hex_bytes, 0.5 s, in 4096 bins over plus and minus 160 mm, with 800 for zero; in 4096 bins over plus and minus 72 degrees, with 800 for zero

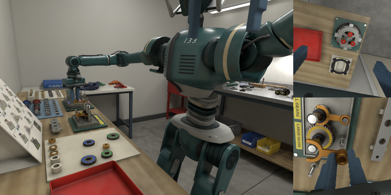R -396 242 944, 0 100 0, -62 0 -79, 19. L 126 -54 325, 0 100 0, 51 0 -86, 110. Base. Camera 379, 1 23 97, 100 -3 0

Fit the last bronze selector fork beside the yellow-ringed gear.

8097FA9EB80880B7F4FFF800800800800800800000800800800
